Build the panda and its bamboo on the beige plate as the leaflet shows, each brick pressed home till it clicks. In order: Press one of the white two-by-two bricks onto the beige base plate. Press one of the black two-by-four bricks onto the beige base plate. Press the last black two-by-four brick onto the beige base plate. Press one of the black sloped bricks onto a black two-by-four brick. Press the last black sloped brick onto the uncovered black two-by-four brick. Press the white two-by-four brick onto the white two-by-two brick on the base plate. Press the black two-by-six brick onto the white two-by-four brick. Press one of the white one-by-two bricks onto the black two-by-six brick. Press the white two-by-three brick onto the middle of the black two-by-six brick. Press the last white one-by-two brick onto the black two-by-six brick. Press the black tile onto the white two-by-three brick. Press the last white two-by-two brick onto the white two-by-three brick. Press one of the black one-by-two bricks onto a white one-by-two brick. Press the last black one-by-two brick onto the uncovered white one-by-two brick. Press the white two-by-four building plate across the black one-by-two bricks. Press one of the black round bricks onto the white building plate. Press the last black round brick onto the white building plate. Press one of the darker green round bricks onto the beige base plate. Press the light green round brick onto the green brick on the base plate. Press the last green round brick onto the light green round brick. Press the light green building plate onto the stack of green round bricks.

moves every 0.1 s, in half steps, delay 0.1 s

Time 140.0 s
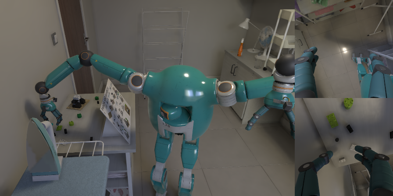C530 R350691508501600501599499483055t500463646i512535647m488535646e411600534 L609622397493597478404500529126t500575645i512426647m488426647e667597451

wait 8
R500512479t500505500i500495500m500495500
R497526458501498503500
R495540436502496505500t500506500i500495500m500495500
R495546423500494509500t500503499i500498500m500498500
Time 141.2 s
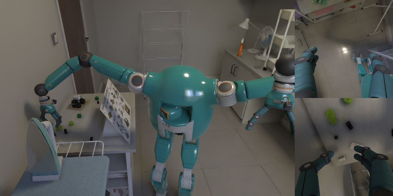C530 R350694502500600501599501484047t500467646i512531647m488532647e408603530 L609622397493597478404500529126t500575645i512426647m488426647e667597451

R496550418500494509500t500510498i500493499m500493499
R495546423501494507500t500504499i500497499m500498499
R496536439500496504500t500509498i500493499m500493499
R498524461t500496501i500502501m500501501
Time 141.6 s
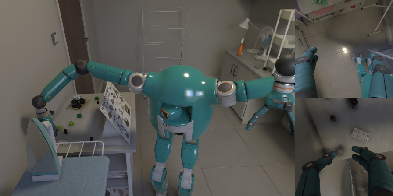C530 R349703487495600501599505488035t500474645i512527646m488527646e405610524 L609622397493597478404500529126t500575645i512426647m488426647e667597451

R500512479499500502500i500502501
R498506490
hold
Ri500501500
